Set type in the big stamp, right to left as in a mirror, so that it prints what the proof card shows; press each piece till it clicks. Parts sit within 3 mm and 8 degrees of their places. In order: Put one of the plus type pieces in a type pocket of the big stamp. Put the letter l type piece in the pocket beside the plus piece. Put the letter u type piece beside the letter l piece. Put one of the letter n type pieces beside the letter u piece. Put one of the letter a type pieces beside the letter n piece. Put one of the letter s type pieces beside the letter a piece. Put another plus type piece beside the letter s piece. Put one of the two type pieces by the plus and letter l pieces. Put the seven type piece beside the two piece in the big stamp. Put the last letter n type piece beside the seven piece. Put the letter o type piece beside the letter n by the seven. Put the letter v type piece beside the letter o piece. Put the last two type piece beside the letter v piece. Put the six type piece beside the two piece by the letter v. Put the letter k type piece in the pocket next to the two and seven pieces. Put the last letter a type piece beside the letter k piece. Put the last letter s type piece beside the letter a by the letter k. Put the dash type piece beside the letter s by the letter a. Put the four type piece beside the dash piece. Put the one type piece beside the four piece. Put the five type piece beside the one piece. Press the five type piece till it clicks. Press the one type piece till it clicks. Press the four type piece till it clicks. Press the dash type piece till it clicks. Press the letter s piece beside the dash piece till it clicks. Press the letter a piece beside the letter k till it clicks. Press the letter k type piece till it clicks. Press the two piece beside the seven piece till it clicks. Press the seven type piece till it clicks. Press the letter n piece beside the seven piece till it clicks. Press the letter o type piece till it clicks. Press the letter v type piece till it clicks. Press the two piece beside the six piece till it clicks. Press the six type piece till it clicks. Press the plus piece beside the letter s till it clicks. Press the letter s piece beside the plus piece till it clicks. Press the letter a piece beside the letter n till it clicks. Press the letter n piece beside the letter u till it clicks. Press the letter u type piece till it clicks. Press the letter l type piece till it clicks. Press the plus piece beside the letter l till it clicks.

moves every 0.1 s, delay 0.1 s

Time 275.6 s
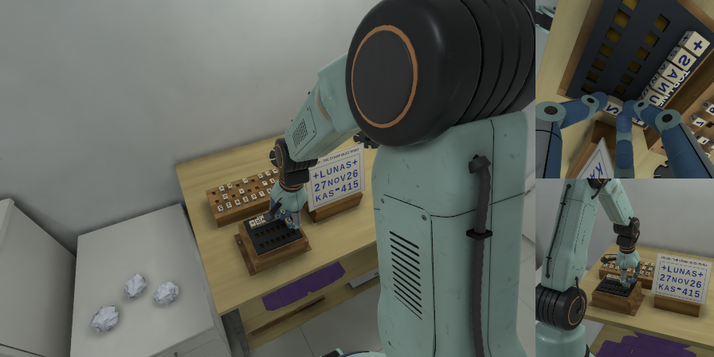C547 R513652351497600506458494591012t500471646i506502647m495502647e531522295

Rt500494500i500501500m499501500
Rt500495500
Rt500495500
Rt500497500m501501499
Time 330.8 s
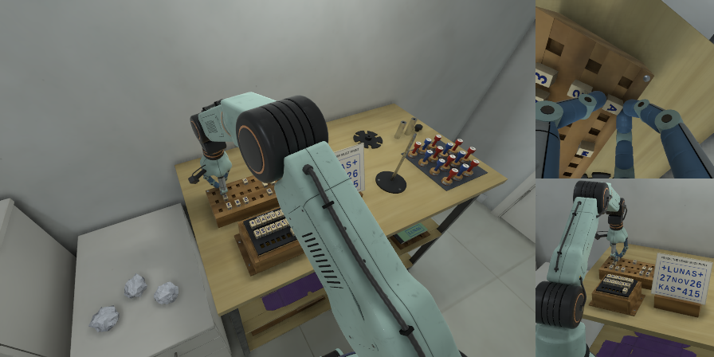C547 R460660388496600508458491590015t500469647i507503648m493503648e505557318

Rt500501500i495498498m504498498
R500499500t500504498i491495495m509496495
R500496500t500507497i487493492m513493492
R500493500t500509497i487493491
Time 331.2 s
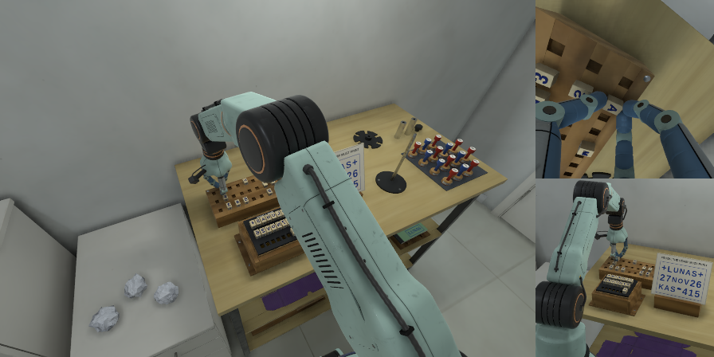C547 R460659388496600508458491590013t500470646i506502647m494502647e505556318

R500488500i487493492m513493492
R502482498
R506475494
R515474487
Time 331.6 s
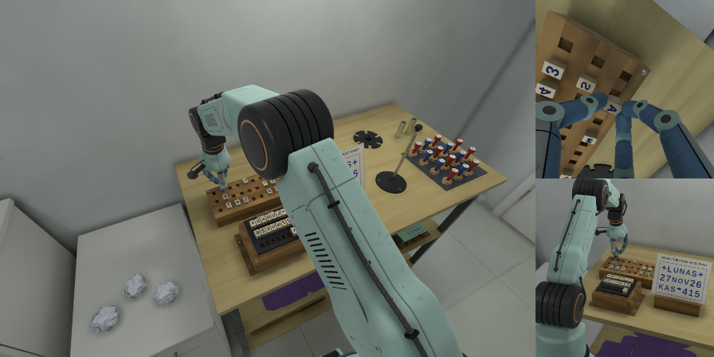C547 R460653387496600508458491590012t500470646i505502647m494502647e506554317

R525479479
R532487472
R535494469
R535499469
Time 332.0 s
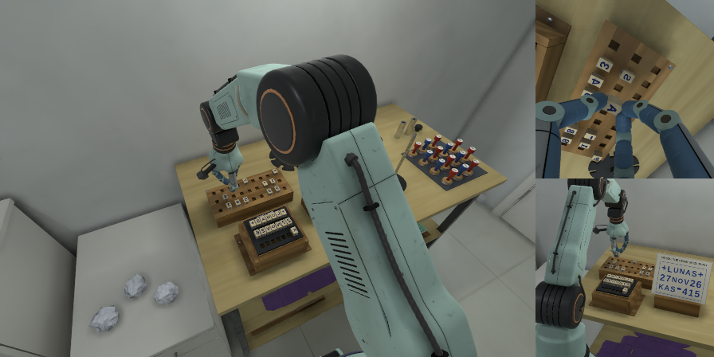C547 R474645375496600508458491590012t500470646i505502647m494502647e515536307

R536500469
R536500469
R535500469
R536500468499501499500
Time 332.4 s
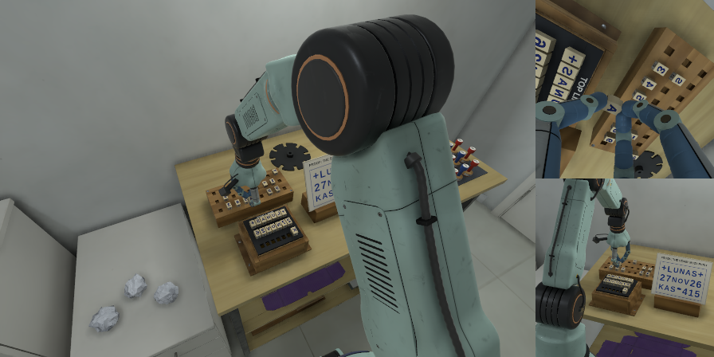C547 R490645362496600508458491590012t500470646i505502647m494502647e523526298

R536500468
R536500469
R535500469
R531503472
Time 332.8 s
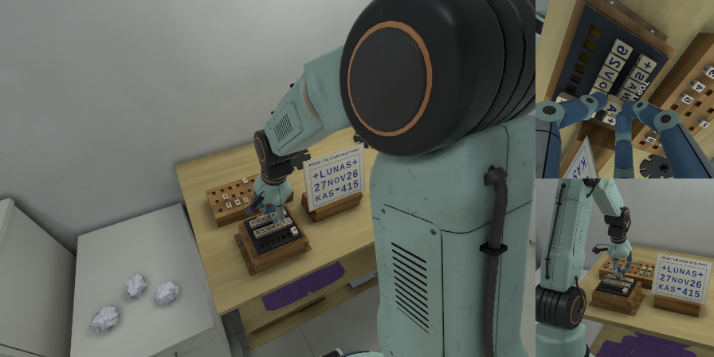C547 R504645350496600508459491591012t500470646i505502647m494502647e529520291

R523509480
R513511489
R506509495
R501506499499500500500
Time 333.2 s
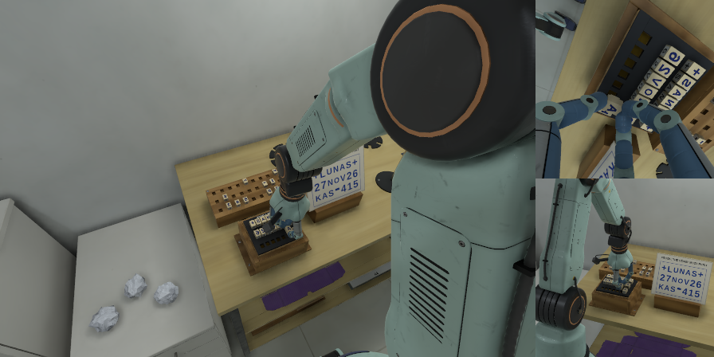C547 R513648342496600508459491591012t500470646i505502647m494502647e533517286

hold
hold
hold
R500502501498500499500
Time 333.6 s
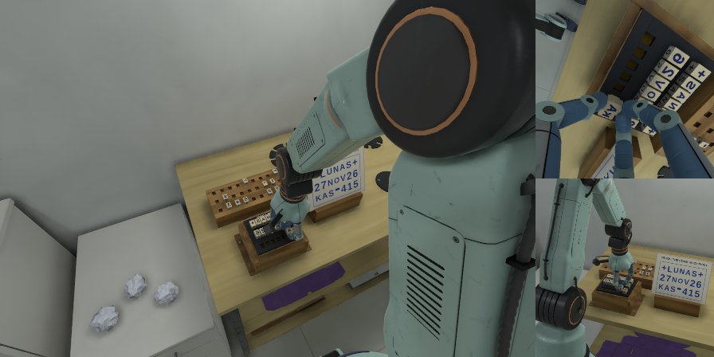C547 R513649342496600507459492591012t500470646i505502647m494502647e533518287

R501504502496500498500
R501504502
R500504500
R500503500
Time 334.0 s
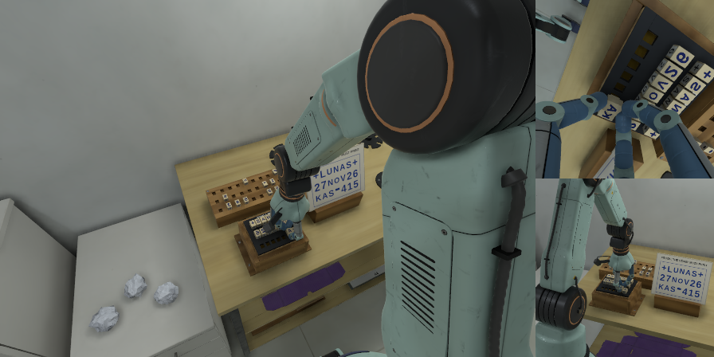C547 R513651342498600503459496591012t500470646i505502647m494502647e532519290

R500502500
R500502500
hold
hold
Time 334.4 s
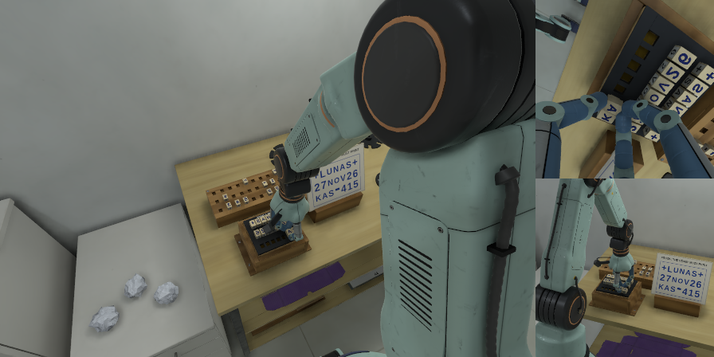C547 R513652342498600504459496591012t500470646i505502647m494502647e532520291

hold
hold
Rt500495500i502502500m499502500
hold
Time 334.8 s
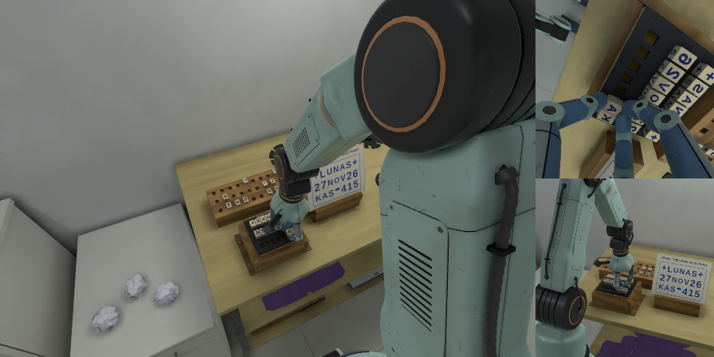C547 R513652342498600504459496591013t500469646i506502647m494502647e532520291

Rt500495500
Rt500497500i499501499m501501499
Rt500499500i498501499
Rt500501500i498502499m502500499
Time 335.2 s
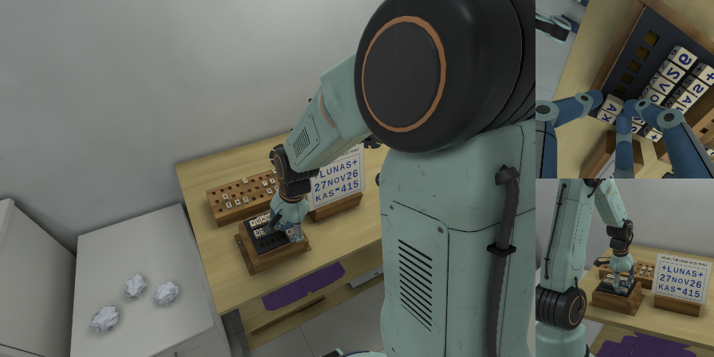C547 R513652342498600504459496591018t500464646i507503647m493503646e532520291

Rt500501500i498501498
Ri498500499
Rt500499500
hold
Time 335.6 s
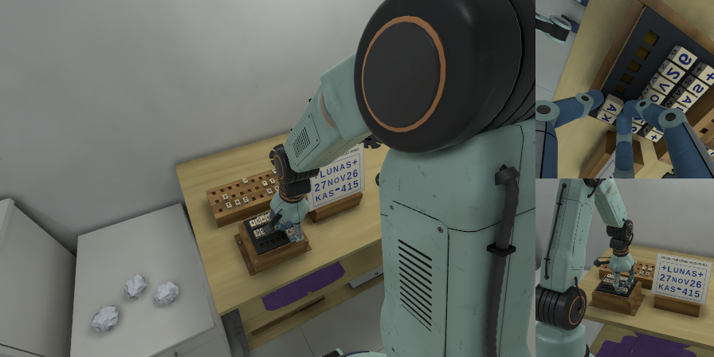C547 R513652342498600504459496591018t500465646i507503646m493503646e532520291

hold
R500494500
R499488501
R494487504
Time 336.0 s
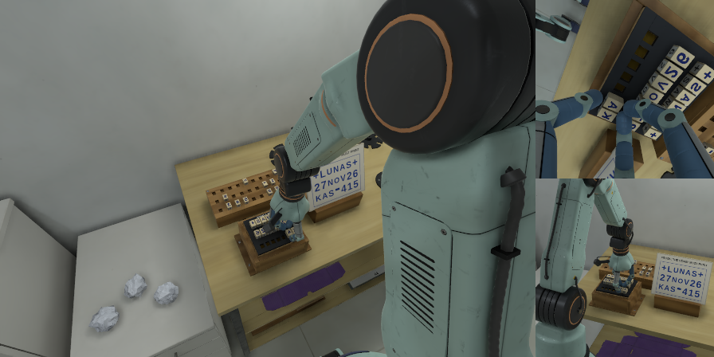C547 R513649342498600504459496591018t500464646i507503646m493503646e533519289

R487489509
R475493519501500500500
R466498528
R461500531501500501500
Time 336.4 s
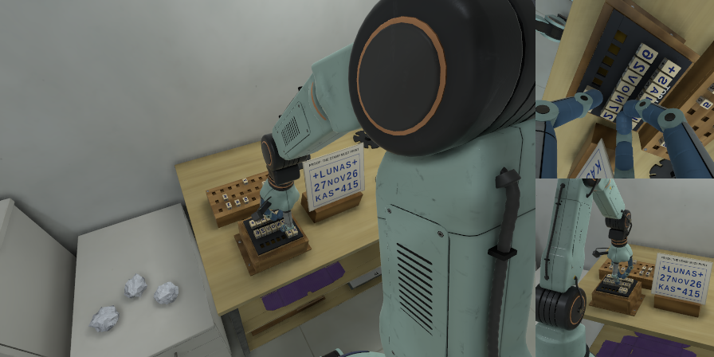C547 R503646350498600504459495591018t500464646i507503646m493503646e529521292

R459500531
R459500531
R460500531502500501500
R461500531
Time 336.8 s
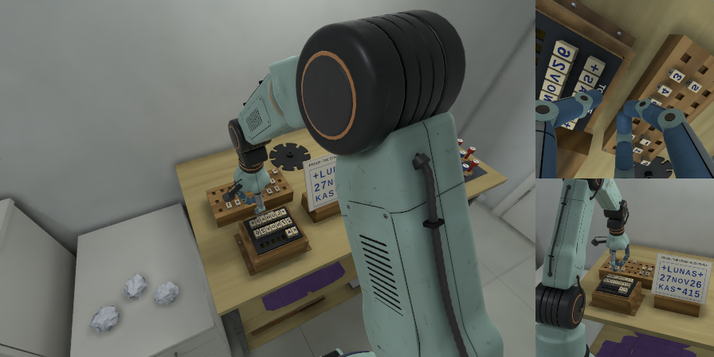C547 R485646364498600505459494591018t500464646i507503646m493503646e520529301

R461501530
R461506529501500501500
R464512528502500501500
R474519521
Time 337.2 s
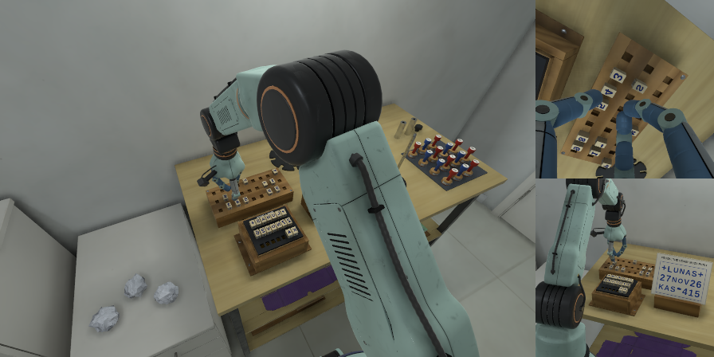C547 R469648375497600506459493591018t500464646i507503646m493503646e513538308

R485524512
R493522505
R498517501
R500511500
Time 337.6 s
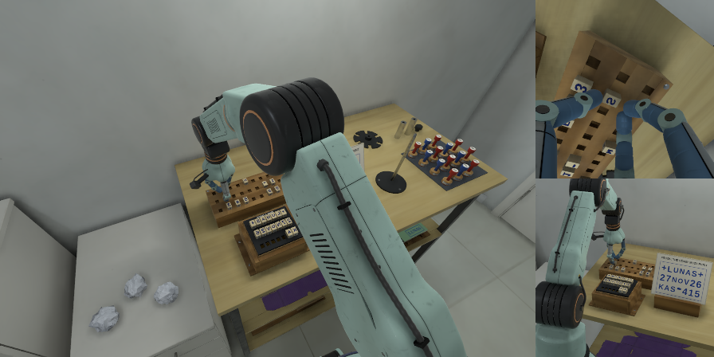C547 R463657380497600507459492591018t500464646i507503646m493503646e507548314

R501506500
R501503500
Rt500500501
hold
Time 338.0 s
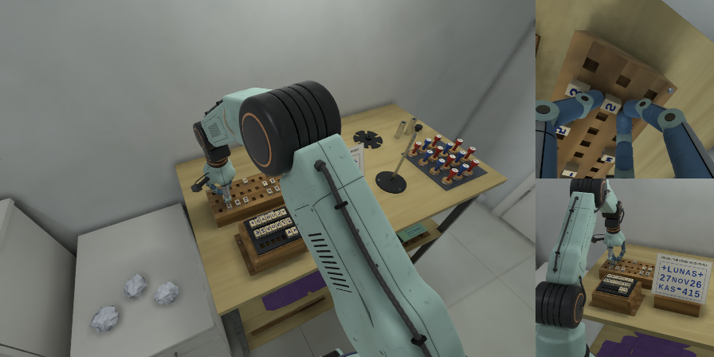C547 R463660380497600507459492591017t500465646i507503646m493503646e507550315

hold
hold
R500500498501499500500t500505500i496499500m503499500
R500500497
Rt500505500
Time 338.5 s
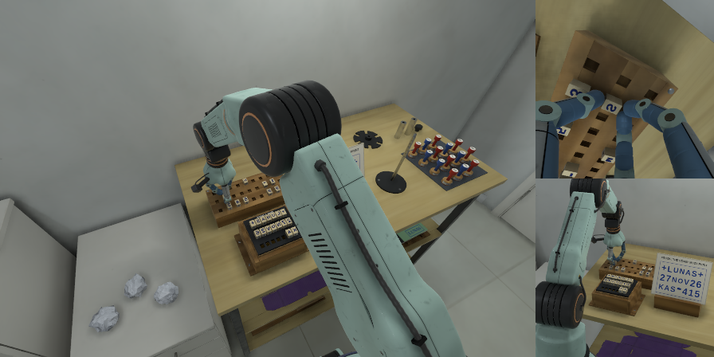C547 R464660379497600508458491590015t500468647i507503647m493503647e507549314

Rt500502499i497499498m504499498
Rt500505498i493496495m508496495
R500499500t500508497i489494493m512494493
R500497500t500509497i488494492m512494492
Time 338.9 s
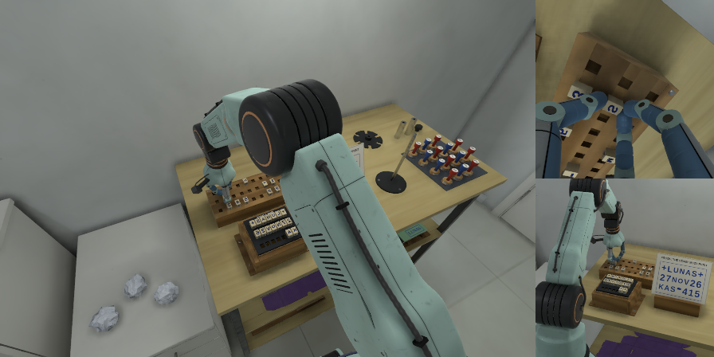C547 R464660379497600508458491590013t500470646i506503647m494503647e507549314

R500494500i488494493
R501490500m512494493
R501485499
R505478495
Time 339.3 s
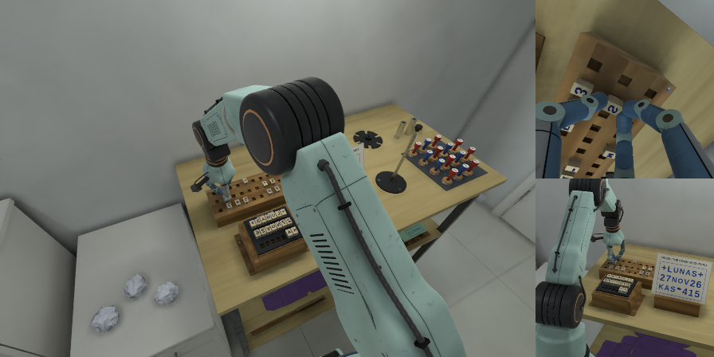C547 R464657379497600508458491590012t500471646i506502646m494502646e507548313

R511474490
R521477482
R530484474
R534492470499500500500
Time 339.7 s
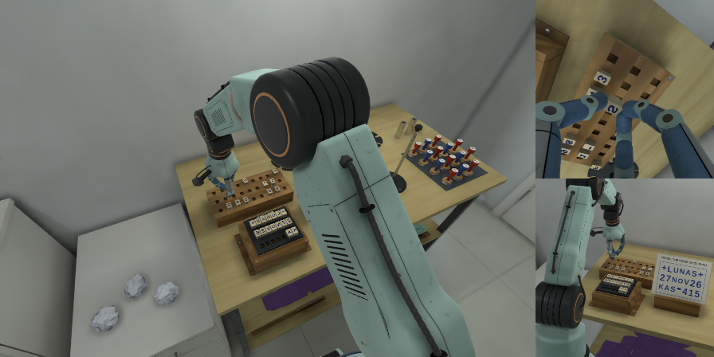C547 R469647375496600509458491590012t500471646i506502646m494502647e512539308

R536497470
R536500469
R536500468
R536500468
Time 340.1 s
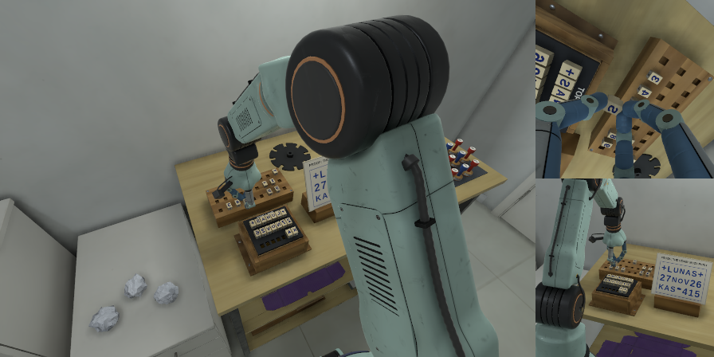C547 R487645359496600508458491590012t500471646i506502646m494502647e523525296

R536500469
R536500470
R534501471
R526506477
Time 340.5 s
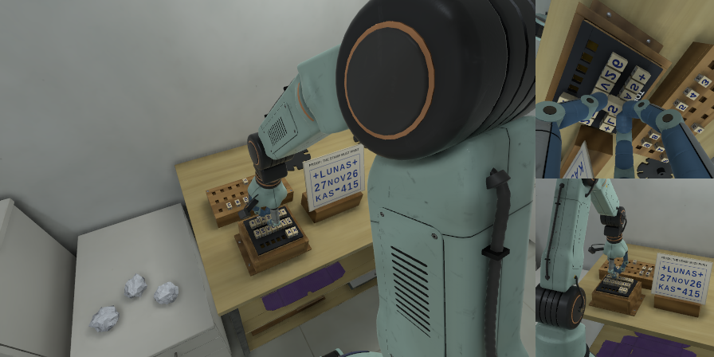C547 R502645346496600508458491590012t500471646i506502646m494502647e531518286

R517511485
R508511493
R502507498
R500503500
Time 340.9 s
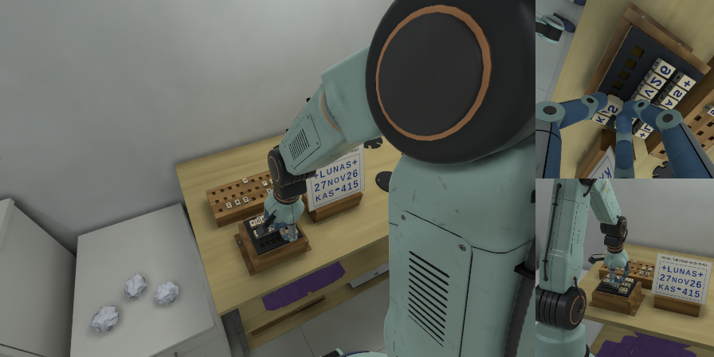C547 R509649340496600508458491590012t500471646i506502646m494502647e532518286

hold
hold
R501503501499500499500
R501505501498499498500
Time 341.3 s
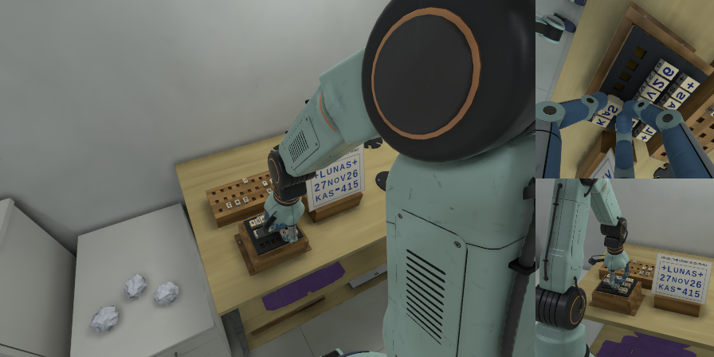C547 R509649340496600508458492590012t500471646i506502646m494502647e532518286

R500505501
R500503500
R500503500
R500503500
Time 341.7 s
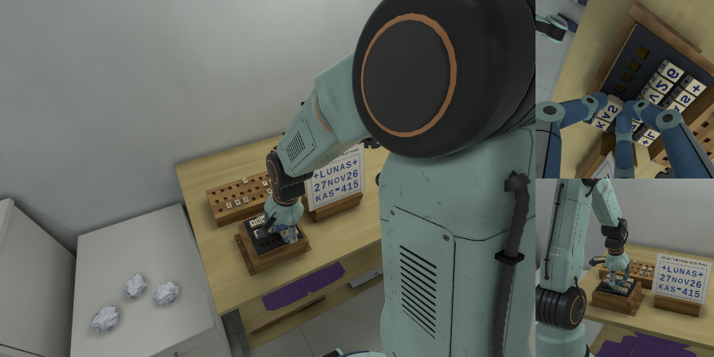C547 R509651340498600506457494590012t500471646i506502646m494502647e531519288

hold
hold
hold
hold
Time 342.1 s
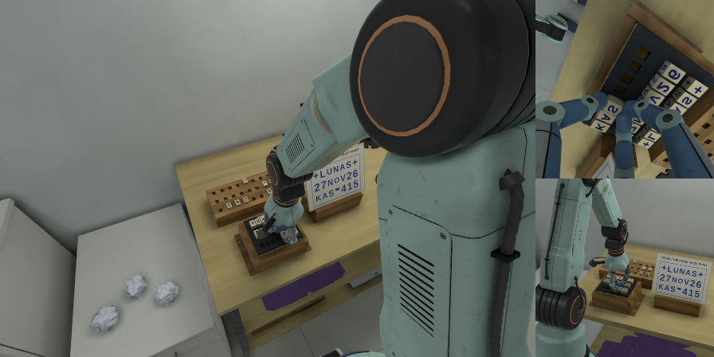C547 R509652341498600506457494590012t500471646i506502646m494502647e531519289

hold
Rt500494500i500501499m500501499
Rt500495500
Rt500495499
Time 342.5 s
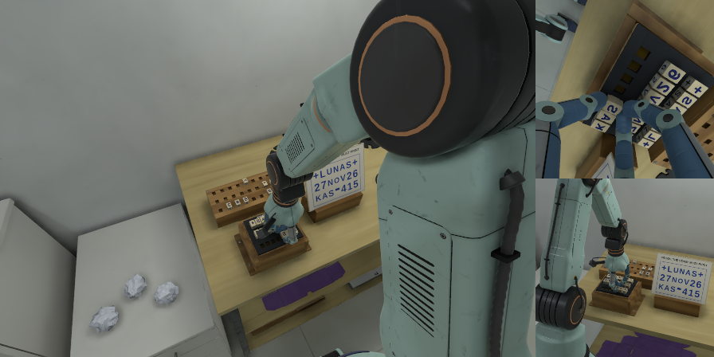C547 R509652341498600506457494590016t500467646i507503646m493503646e531519289

Rt500497500
Rt500499500
Rt500500501
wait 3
R500494500
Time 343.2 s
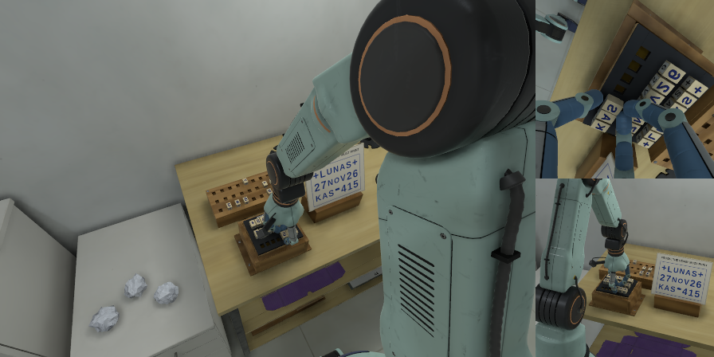C547 R509652341498600506457494590018t500465647i507503646m493503646e531519289

R500488501
R499487507
R497489515
R493494528
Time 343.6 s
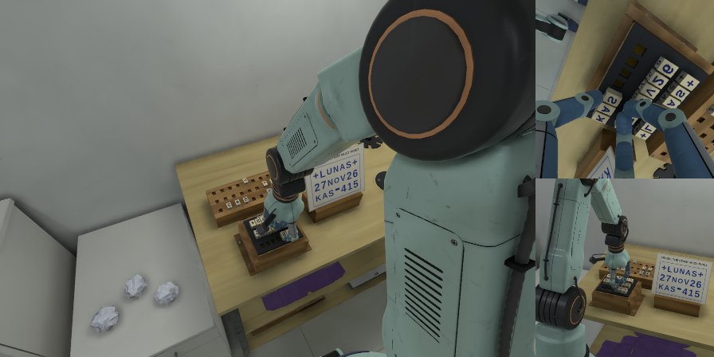C547 R509647343498600506457494590018t500465647i507503646m493503646e532518288

R490498539501500501500
R489500543
R489500544
R489500543501501500500
